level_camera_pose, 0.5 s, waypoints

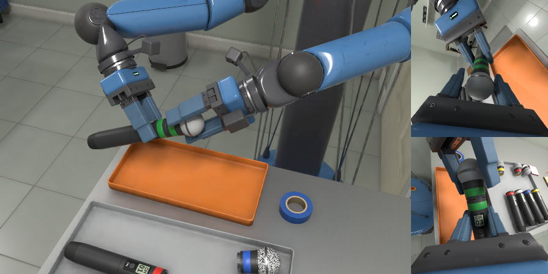R -99 517 539, 46 68 -57, -33 -46 -82, 35. L -42 492 526, -89 44 -9, 40 87 29, 62. Camera 645, 0 70 71, 100 0 0
R475629385546568443467454418035 L490623381411544491540587529062

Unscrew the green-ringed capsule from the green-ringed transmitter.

R475629385546568443467454418025 L489622381404528492529588462062
